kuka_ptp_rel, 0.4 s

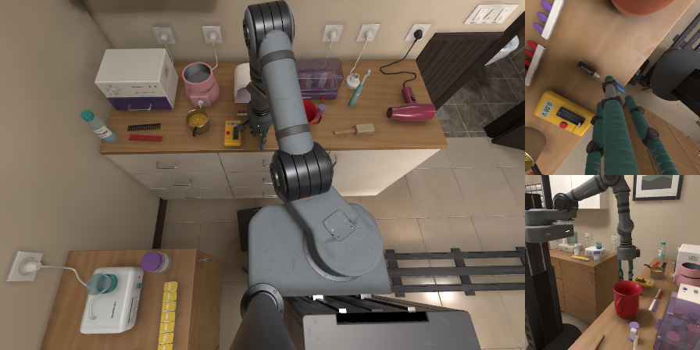R joints -33 20 59 114 -29 3 53, 539 161 69, 9 0 -100, -22 -98 -2, 45. Torso joints 913. Base. Camera -1 166 903, 40 -1 -92, -2 -100 0

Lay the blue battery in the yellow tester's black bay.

PTP_REL {A1 -9.33, A2 14.65, A3 3.91, A4 -2.90, A5 -8.01, A6 -2.01, A7 -1.10}
